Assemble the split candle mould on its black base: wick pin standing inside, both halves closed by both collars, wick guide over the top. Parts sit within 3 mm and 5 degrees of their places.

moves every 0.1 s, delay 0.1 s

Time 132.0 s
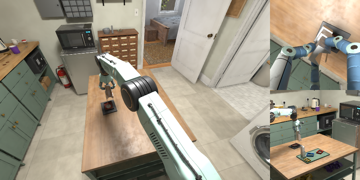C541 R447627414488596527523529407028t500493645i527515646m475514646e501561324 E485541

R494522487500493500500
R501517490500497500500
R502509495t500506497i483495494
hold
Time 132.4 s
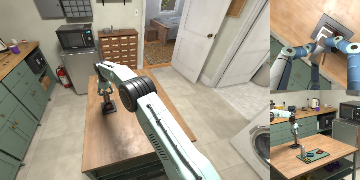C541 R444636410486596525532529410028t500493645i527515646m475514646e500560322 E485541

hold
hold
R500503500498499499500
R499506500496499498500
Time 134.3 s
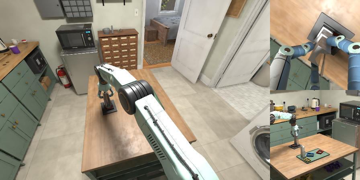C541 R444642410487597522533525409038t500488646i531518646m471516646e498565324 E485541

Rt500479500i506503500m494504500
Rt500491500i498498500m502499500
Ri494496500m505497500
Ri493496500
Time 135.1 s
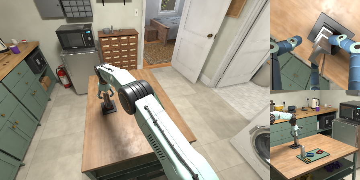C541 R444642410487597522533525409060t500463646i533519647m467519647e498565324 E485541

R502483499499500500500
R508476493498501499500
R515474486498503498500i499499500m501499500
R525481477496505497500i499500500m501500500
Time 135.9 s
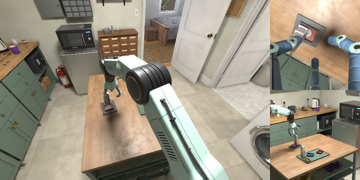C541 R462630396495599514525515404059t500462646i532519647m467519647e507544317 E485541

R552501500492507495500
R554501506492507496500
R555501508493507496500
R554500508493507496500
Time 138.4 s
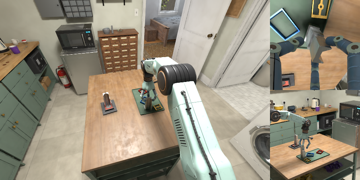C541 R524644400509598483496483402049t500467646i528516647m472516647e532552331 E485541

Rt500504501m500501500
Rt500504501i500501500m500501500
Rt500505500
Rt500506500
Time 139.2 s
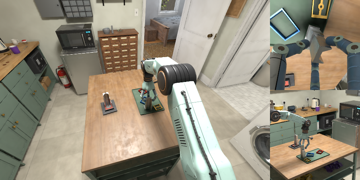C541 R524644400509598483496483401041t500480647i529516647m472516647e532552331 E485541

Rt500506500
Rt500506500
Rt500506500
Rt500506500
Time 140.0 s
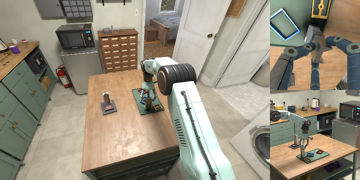C541 R524644400509598483496483401032t500493647i529516647m472516647e532552331 E485541

Rt500511494i484491494m517491494
Rt500509495m516492494
Ri485495495
hold
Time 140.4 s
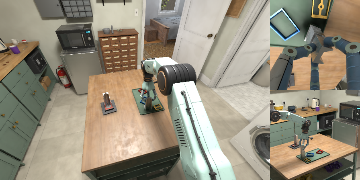C541 R524644400509598483496483401027t500495645i526513646m474514646e532552331 E485541

hold
R500492500
R500484500
R500480500t500507496i485495495m517493493
R500481500
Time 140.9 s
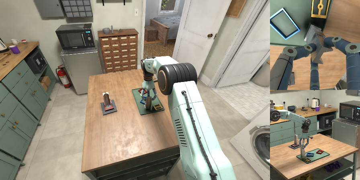C541 R524641400509598483496483401027t500495645i526514646m474514646e532550330 E485541

R500487500
hold
hold
Rm518494493
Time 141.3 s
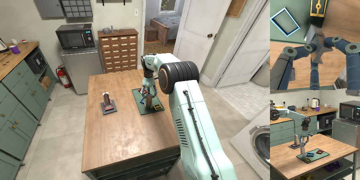C541 R524636400509598483496483401027t500495645i526514646m474514646e532548329 E485541

R499499499500501500500
R494499498500507500500
R486498498500515500500
R478498497500524500500t500506497i484496494m518494493
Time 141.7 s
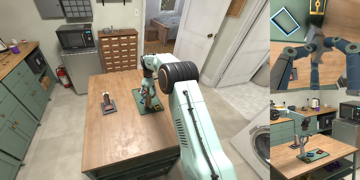C541 R522636400508598483488484402027t500495645i526514646m474514646e532548329 E485541

R471499495500531500500
R469499494500534500500
R468499494501535500500i484495494m518495493
R469499494501535500500
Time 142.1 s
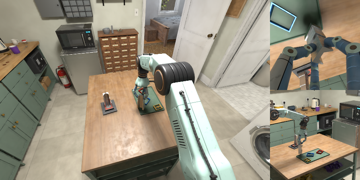C541 R510636398500598482446484417027t500495645i526514646m474514646e529549329 E485541

R468498494500536500500
R469498494500535500500
R469499495500535500500t500505497
R469499494500535500500
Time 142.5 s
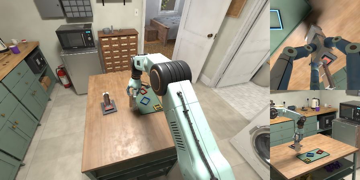C541 R496636396491599485411485456027t500495645i526514646m474514646e525547326 E485541

R468498494500535500500
R468497494500535500500m519495493
R469498493500535500500t499505498
R468499493500535500500t499504498
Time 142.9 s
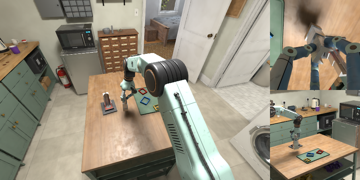C541 R482636394485599492401486507027t500495645i526514646m474514646e520544323 E485541

R468498494500536500500
R469498494500535499500t499504498i483495494
R468499494500535499500t499504498
R468499494500535500500t499504498
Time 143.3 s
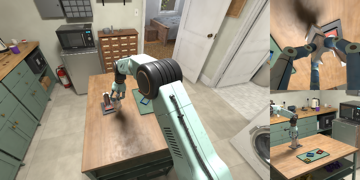C541 R468636391484599500418487556027t500495645i526514646m474514646e514542319 E485541

R468499495500535500500t499504498
R469499498500534500500t499504498
R471500503500531500500t499504498
R478501510500522500500t499504498
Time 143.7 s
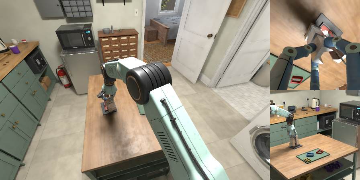C541 R454636390487599508456487589027t500495645i526514646m474514646e507544317 E485541

R488503513500511500500t499504498m519496492
R496501509t499504498m520496492
R499499503501501501500t499503498
Ri483496494m519496493
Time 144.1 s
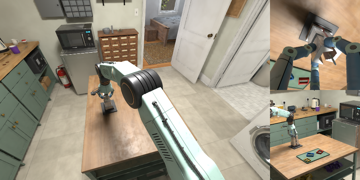C541 R449637394489599509471488595027t500495645i526514646m474514646e502551319 E485541

hold
Rt499503499
Rt499503499
Rt499503499
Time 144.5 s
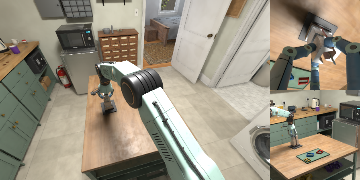C541 R449637395488599510471487595027t500494645i526514646m474514646e502550319 E485541

R500500503t499503498
R499502507501501500500t499503498i482496493
R498504506t499503498
R499505504t499503499
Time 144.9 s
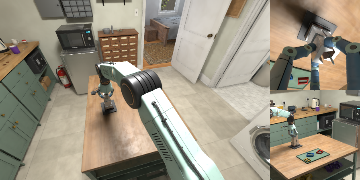C541 R449638396488599511472486595027t500494645i526514646m474514646e502552319 E485541

R500505501t499503499i483497494
R500505501t499503499
R500505501t499503498
R500505501t499503498
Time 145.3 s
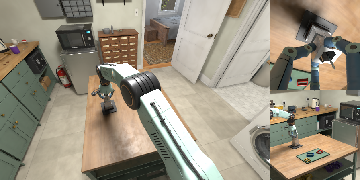C541 R448640397488599511472486595027t500494645i526514646m474514646e501554320 E485541

R500503500t499503498
Rt499503499i482497494
Rm519495492
Rt499503499
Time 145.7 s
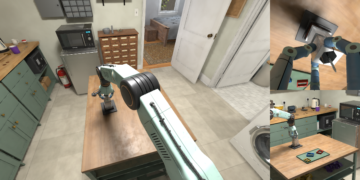C541 R448642397488599511472486595027t500495645i526514646m474515646e501555321 E485541

R500501500t499502499i487496496m514496495
Rt500501500i495499499m505499499
Rt500499500i501500500m499501500
Rt500496500i503501500m498502500
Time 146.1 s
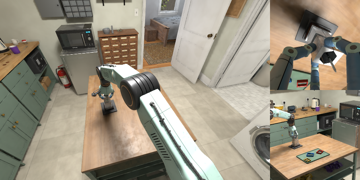C541 R448642398488599511472486595028t500495646i527515646m474515646e501555321 E485541

Rt500494500i504502500m496502500
Rt500473501i514509500m486508500
Rm485508500
Rt500478500i507505500m492505500
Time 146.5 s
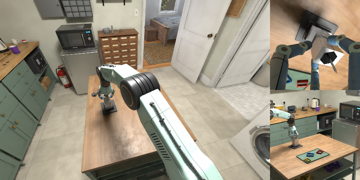C541 R448642397488599511472486595052t500478647i535519647m465520647e501555321 E485541

Ri499500500m501500500
Rt500495500i494497500m506497500
Ri494497500m507496500
hold
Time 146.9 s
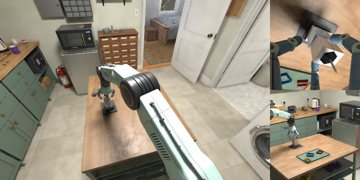C541 R448642397488599511472486595065t500463646i536521647m463521647e501555321 E485541

Rt500499500
hold
hold
R501493497t500491500i507504500m492504500
R503486493
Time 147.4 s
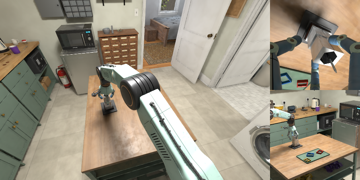C541 R448642397488599511472486595061t500461646i534519647m467519647e501555321 E485541

R510481487499502499500
R517480483499505499500m497502500
R528489480499509499500
R537502479498513498500
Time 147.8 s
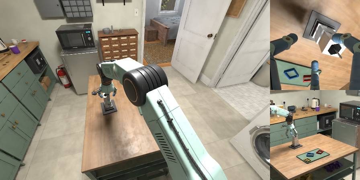C541 R454634391489599511477487596077t500453646i540523647m459523647e505546316 E485541

R543511485497515498500
R545516495497516498500
R545519507497517498500
R543519517497517498500
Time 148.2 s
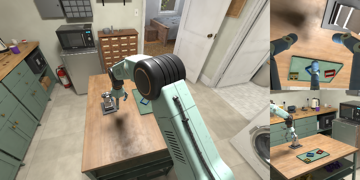C541 R473639387494599509499490600078t500453646i540523647m459523647e512536313 E485541

R541519523497516498500
R541520526497515498500
R540519526497515498500
R541519526498516499500
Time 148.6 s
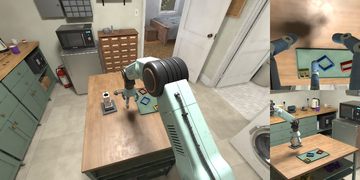C541 R491648396498600506522495597078t500453646i540523647m459523647e519541320 E485541

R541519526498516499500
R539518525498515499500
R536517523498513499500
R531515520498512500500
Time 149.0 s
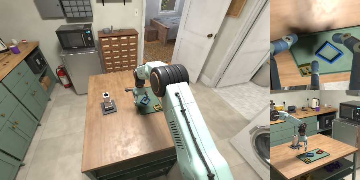C541 R509656407500600502545498590078t500453646i540523647m459523647e525552330 E485541

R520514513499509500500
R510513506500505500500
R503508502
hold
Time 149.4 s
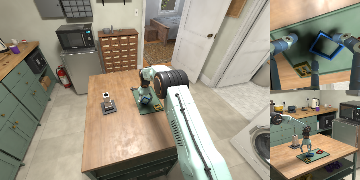C541 R516661412500600500554500584078t500453646i540523647m459523647e530560335 E485541

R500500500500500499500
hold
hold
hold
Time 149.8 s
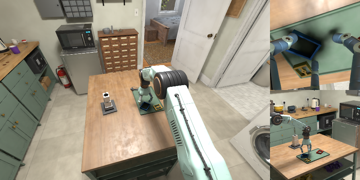C541 R516662412500600500554500584078t500453646i540523647m459523647e530560335 E485541

R501500500500488500500
R502499500500475500500
R503499500500466500500
R504499500500462500500
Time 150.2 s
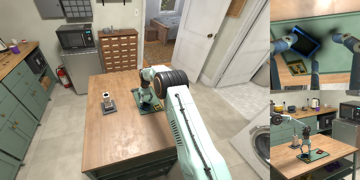C541 R517661412501600500532500595078t500453646i540523647m459523647e530560335 E485541

R504499500500460500500
R504498500500460500500
R504498500499460500500
R504499500499460500500
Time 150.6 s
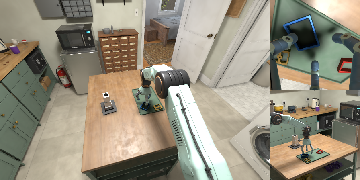C541 R519661412500600500473500596078t500453646i540523647m459523647e531559335 E485541

R504499500500460500500
R504498500500460500500
R504498500500460500500
R504499500500460500500
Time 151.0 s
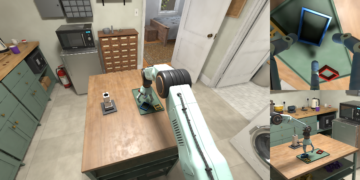C541 R520660412500600500423500564078t500453646i540523647m459523647e532559335 E485541

R504499500500460500500
R504499500500460500500
R504499500500459500500
R504499500500460500500
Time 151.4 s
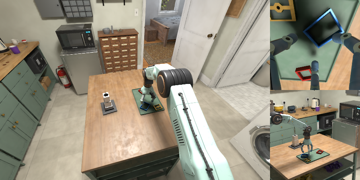C541 R522660412500600500400500509078t500453646i540523647m459523647e533558335 E485541

R504499500500460500500
R503500500500460500500
R503502500500460500500
R502504500500460500500
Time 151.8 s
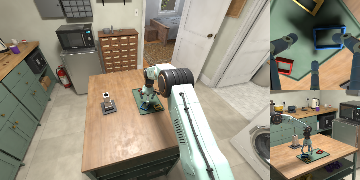C541 R523660412500600500413500450078t500453646i540523647m459523647e534558334 E485541

R501505500500465500500
R501505500500471500500
R500503500500483500500
R500501500500494500500
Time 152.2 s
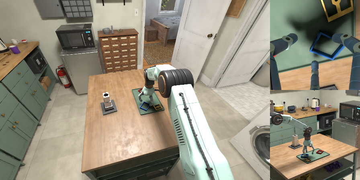C541 R524662411500600500446500416078t500453646i540523647m459523647e534559335 E485541

hold
hold
R501505500
R501511501
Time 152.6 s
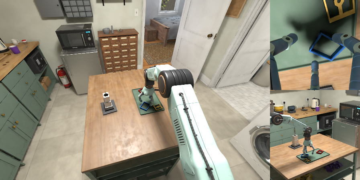C541 R524662411500600500448500415078t500453646i540523647m459523647e534559335 E485541

R501515501
R500514500
R500508500
hold
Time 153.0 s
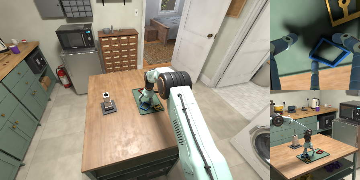C541 R524668412500600500448500415078t500453646i540523647m459523647e534562336 E485541

hold
Rt500505500i496498500m504498500
hold
Rt500505500i496498500m504498500
R500500500499500500500t500505500i496498500m504497500
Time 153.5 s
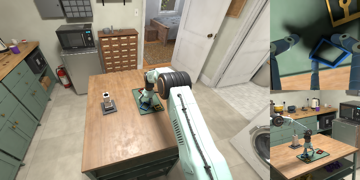C541 R524668412500600500448500415071t500457646i538522647m462522647e534562337 E485541

Rt500505500i496498500m505497500
R500501500499500501500t500505500i499500500m501500500
Rt500505500i500501500m500501500
R500500500499500501500t500505500i500501500
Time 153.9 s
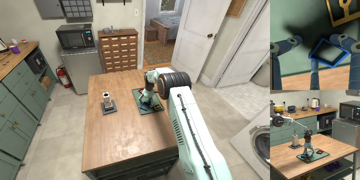C541 R524668412499600499448499415064t500463646i537521647m463520647e534563337 E485541

R500500500t500505500
R500500501499500501500t500505500
R500500501498500501500t500505500
Rt500505500
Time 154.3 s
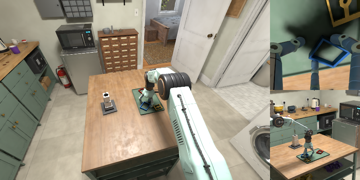C541 R524668412498600497448496415061t500469646i537521647m463521647e534564337 E485541

R500501500499500501500t500505500
R500501500499500501500t500505500
R500500500498500501500t500505500
R500500500t500505500
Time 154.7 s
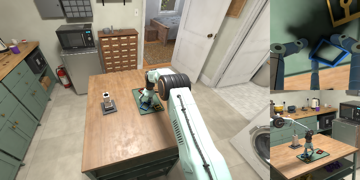C541 R524668412497600495448494415057t500476646i537521647m463521647e535566338 E485541

R500501500499500501500t500505500
R500500500498500501500t500505500
Rt500504500
R501501501499500501500t500504500
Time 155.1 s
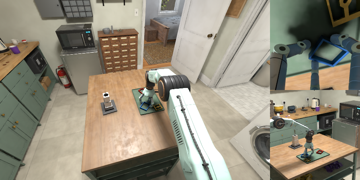C541 R524668412496600492448491415053t500482646i537521647m463521647e535568339 E485541

R501501500498500501500t500504500
R500501500498500501500t500504500
R500501501498500501500t500504500
R500501500498500501500t500504501
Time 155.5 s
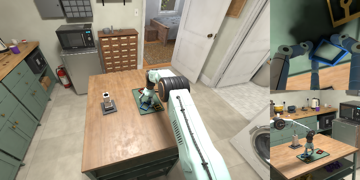C541 R524668412494599490448489415049t500487646i537522647m463521647e536569339 E485541

R500501500498500501500t500504501
R500501500498500501500t500504500
R500502500498500502500t500505500
R500502500498500502500t500503498i494497499m506497499
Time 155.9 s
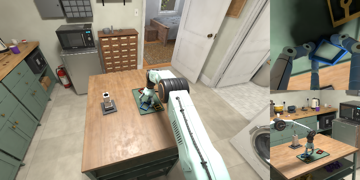C541 R524668412493599487448486416046t500493647i537522647m463521647e536572340 E485541

Rt500506496i488493497m513493497
Rt500509493i481489494m519489494
Ri483490495
Ri483492496m517492495
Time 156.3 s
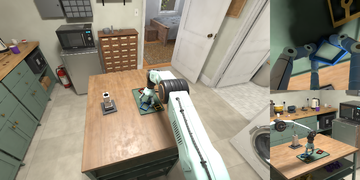C541 R524669412491599486448484416040t500495644i535519646m465519646e537574341 E485541

Rt500508496
hold
R500499500
R500492500
R500485500
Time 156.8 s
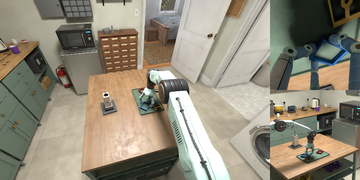C541 R524668412491599486448483416040t500495645i535519646m465519646e537574341 E485541

R500481500
R500482500
R500489500
hold
